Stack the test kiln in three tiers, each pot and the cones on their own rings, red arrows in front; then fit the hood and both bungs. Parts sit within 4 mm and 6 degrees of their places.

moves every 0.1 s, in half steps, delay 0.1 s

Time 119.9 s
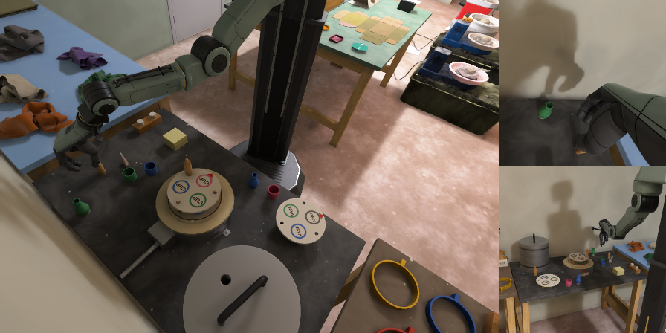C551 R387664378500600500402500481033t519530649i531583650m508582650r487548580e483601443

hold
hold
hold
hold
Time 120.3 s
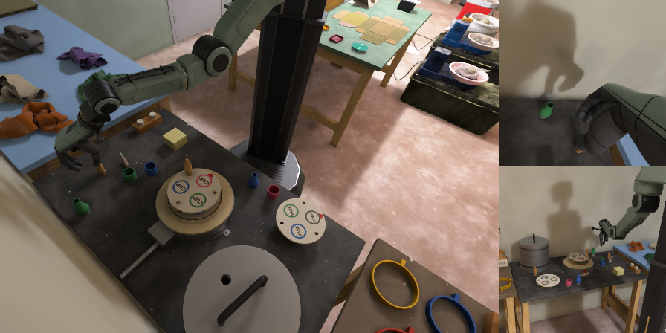C551 R388664378500600500402500481033t519530649i531583650m508582650r487548580e483601443

hold
hold
hold
B500500500 E497500
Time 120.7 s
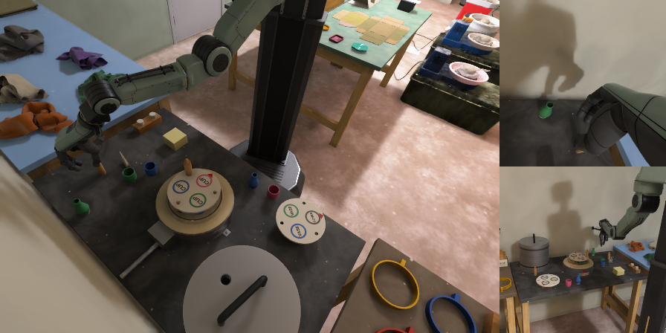C551 R388664379500600500402500481033t519530649i531583650m508582650r487548580e483601443

E481500
E452500
E422500
E402500
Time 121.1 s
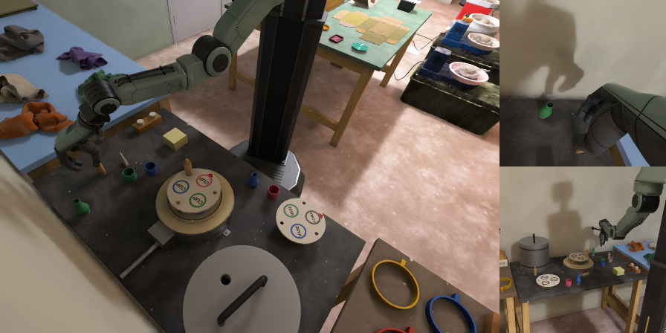C551 R388664379500600500402500481033t519530649i531583650m508582650r487548580e483601443

E403500
E423500
hold
hold
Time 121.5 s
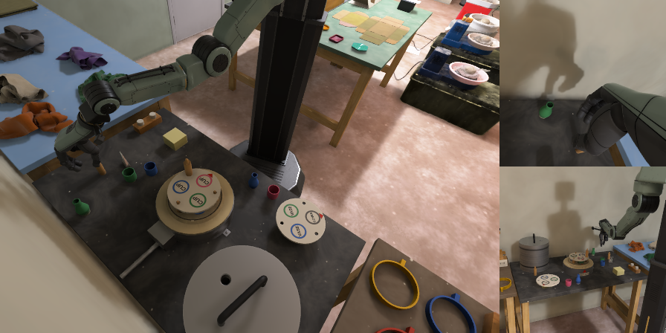C551 R388664379500600500402500481033t519530649i531583650m508582650r487548580e483601443

hold
hold
hold
hold
hold
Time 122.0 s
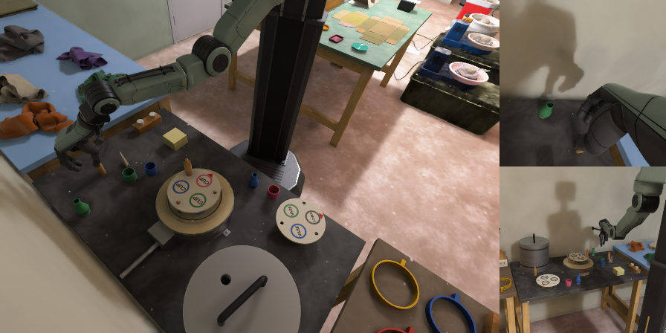C551 R388664379500600500402500481033t519530649i531583650m508582650r487548580e483601443

R500486500t500498500i500502500m500502500
R498472504t500495500i500504500m500505500
R496466514500496500500m500504500
R492470525500492500500
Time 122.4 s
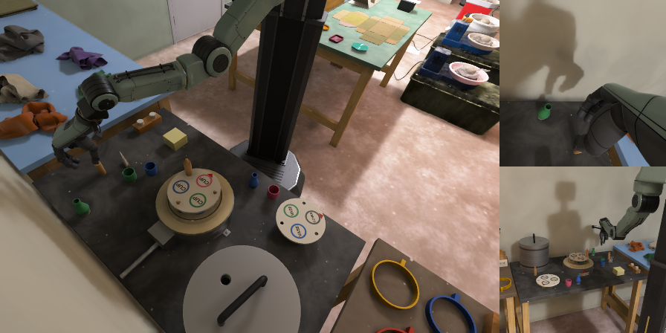C551 R387659380500600500402500479041t519526649i531586650m508586650r487548580e483602444

R485488538500490500500
R482510551500486500500
R480528558500484500500
R477540557500484500500
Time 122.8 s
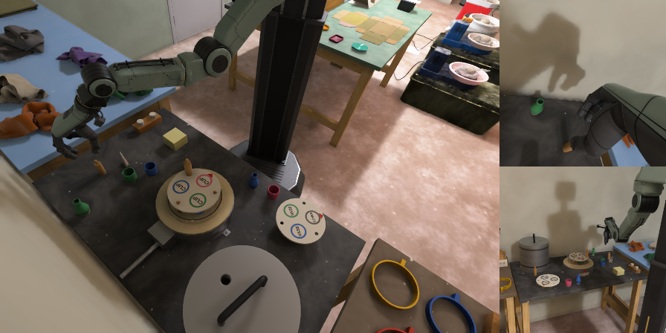C551 R383660390499600500405500469042t519525649i531587650m508587650r487548580e482607452

R483550545499488498500
R490554529499492498500
R496544514
R500530503
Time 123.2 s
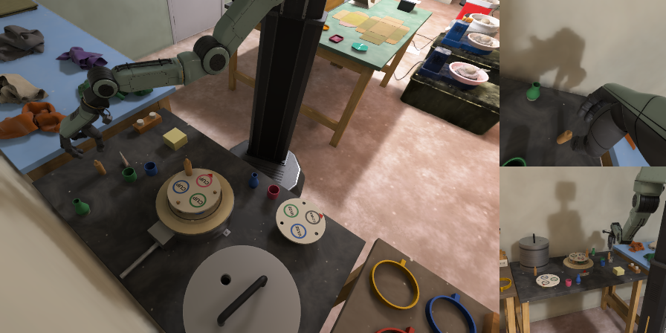C551 R381671397500600500407500463042t519525649i531587650m508587650r487548580e481608456

R503514500
hold
R500500500
hold
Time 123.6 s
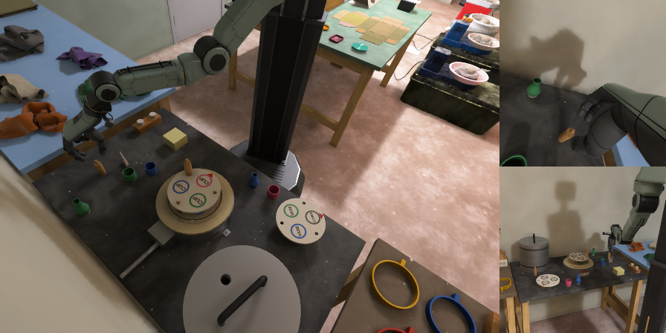C551 R381673398500600500407500463042t519525649i531587650m508587650r487548580e481608456

hold
hold
R500514500t500504500i500497500m500498500
R500530500i500498500m500499500
R500544500501500502500t501507499i500496499m500497499r500500499
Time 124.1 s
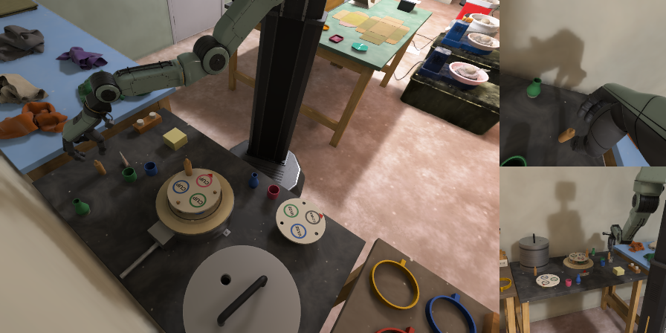C551 R381675397500600500407500463039t519527649i531585650m508586650r487548580e480607456

R500550500t500501500i500498500m500497500r500501500
R502540499t500503500i500497500m500498500r500500499
R500526500t500499500i500499500r500500501
R501514502t500503500i500496500m500497500
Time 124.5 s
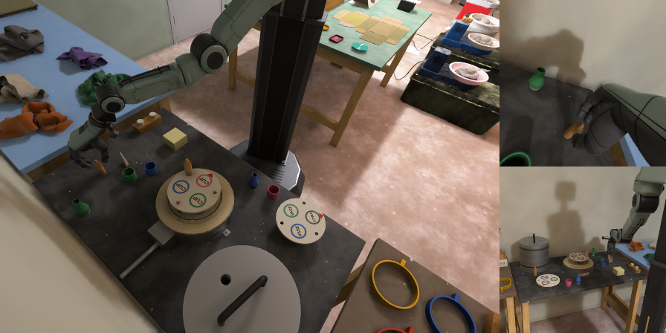C551 R381684397500600500407500463032t520531649i531582650m508583650r487549579e479605455

Rt500504500i500495500m500495500
R500500500i500495500m500495500
Rt500504500i500494500m500495500
Rt500504500i500494500m500495500
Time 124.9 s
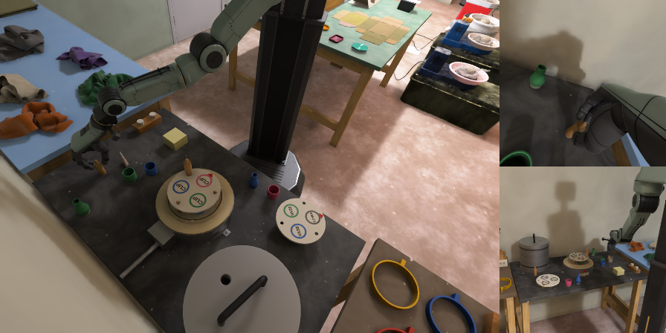C551 R381686397500600500407500463023t520535649i531576650m508578650r487548580e479605455

Rt500504500i500494500m500495500
Rt500499500i500499500m500495500
Rm500495500
Rt500502500i499497500m500500499
